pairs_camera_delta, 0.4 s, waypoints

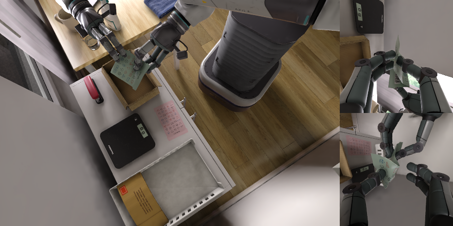R -144 -160 535, 62 78 11, 18 1 -98, 40, tips 0 -29 145, 12 28 147, -12 28 147. L -90 -133 547, -69 64 34, -43 3 -90, 0, tips 0 7 143, 12 -9 145, -12 -9 145. Camera 731, -5 -27 -96

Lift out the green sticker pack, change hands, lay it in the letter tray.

R: position x=-15 y=-26 z=-3 grip=+1 thumb thumb_x=+0 thumb_y=+0 thumb_z=+0 index index_x=+0 index_y=+0 index_z=+0 middle middle_x=+0 middle_y=+0 middle_z=+0 | L: position x=+17 y=+46 z=-9 rotation rx=+0.4 ry=-1.9 rz=-7.5 grip=+1 thumb thumb_x=+0 thumb_y=-2 thumb_z=-1 index index_x=+0 index_y=+1 index_z=-1 middle middle_x=+0 middle_y=+1 middle_z=-1
